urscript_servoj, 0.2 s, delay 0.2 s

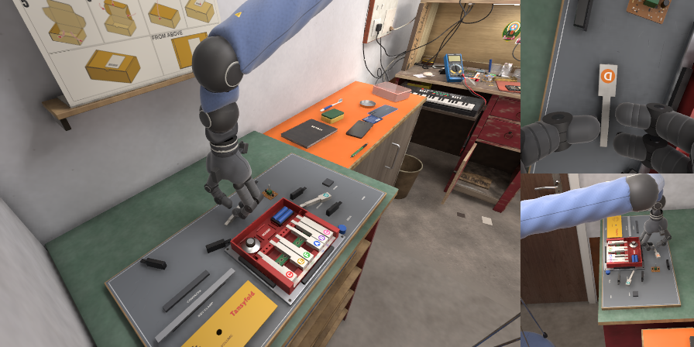R joints 101 23 -124 86 -62 12 -13, 851 -143 48, -1 0 -100, -97 23 1, 12, tips 0 -18 158, 15 16 160, -15 17 160. Torso joints 716. Camera 629 293 524, 25 -75 -60, -96 -29 -4
servoj([1.7624, 0.4057, -2.1584, 1.5082, -1.0777, 0.2063, -0.2328])
rq_move(235)
set_thumb([0.000, -0.018, 0.158])
set_index([0.015, 0.016, 0.160])
set_middle([-0.015, 0.017, 0.160])
set_torso([0.716])

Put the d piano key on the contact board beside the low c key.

servoj([1.7508, 0.4005, -2.1596, 1.4975, -1.0721, 0.2015, -0.2349])
rq_move(234)
set_index([0.015, 0.018, 0.160])
